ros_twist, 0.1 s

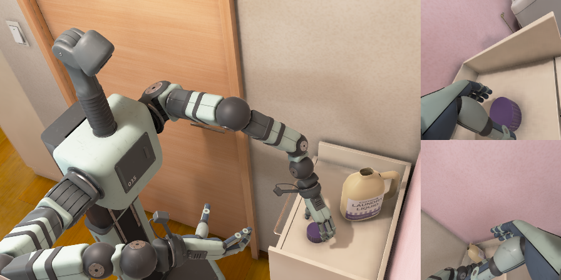R 517 -119 463, -6 98 -18, 96 1 -27, 81, tips 13 -10 103, 18 89 104, 3 90 105, -11 90 102. L 595 192 47, 1 -2 -100, -86 51 -2, 76, tips 13 5 105, 18 -84 105, 3 -83 105, -10 -84 102. Camera 861 -531 1284, -44 52 -73, 84 53 -13

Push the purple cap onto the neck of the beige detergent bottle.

right_twist: {linear: {x: 0.000, y: 0.000, z: 0.000}, angular: {x: 0.00, y: 0.00, z: 0.00}}
right_gripper: {position: 0.081}
right_thumb: {thumb_x: 0.000, thumb_y: 0.000, thumb_z: 0.000}
right_index: {index_x: 0.000, index_y: 0.000, index_z: 0.000}
right_middle: {middle_x: 0.000, middle_y: 0.000, middle_z: 0.000}
right_ring: {ring_x: 0.000, ring_y: 0.000, ring_z: 0.000}
left_twist: {linear: {x: -0.003, y: -0.002, z: -0.067}, angular: {x: 0.00, y: 0.04, z: 0.00}}
left_gripper: {position: 0.071}
left_thumb: {thumb_x: -0.002, thumb_y: -0.025, thumb_z: 0.000}
left_index: {index_x: 0.000, index_y: 0.030, index_z: 0.000}
left_middle: {middle_x: 0.000, middle_y: 0.026, middle_z: 0.000}
left_ring: {ring_x: 0.000, ring_y: 0.024, ring_z: 0.000}
